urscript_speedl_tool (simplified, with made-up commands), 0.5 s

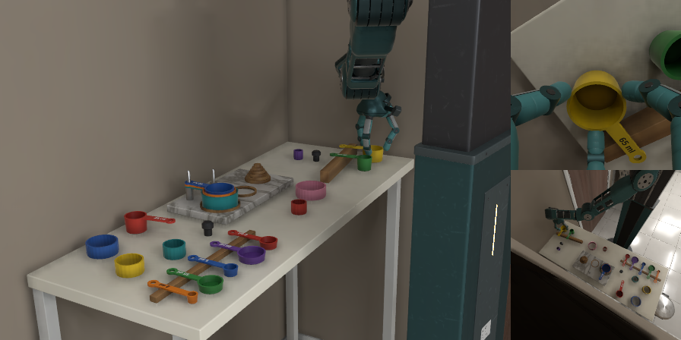R 318 549 1850, 0 100 0, -100 0 -2, 56, tips 0 -36 153, 32 18 153, -31 18 153. Base. Camera 590, -1 31 95, 100 3 0

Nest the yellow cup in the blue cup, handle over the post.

speedl(in_tool([0.000, 0.000, 0.000, 0.00, 0.00, 0.00]), a=5)
rq_move(188)
set_thumb([0.000, 0.016, -0.003])
set_index([-0.017, -0.010, -0.007])
set_middle([0.019, -0.010, -0.006])
set_base([0.000, 0.000, 0.000])
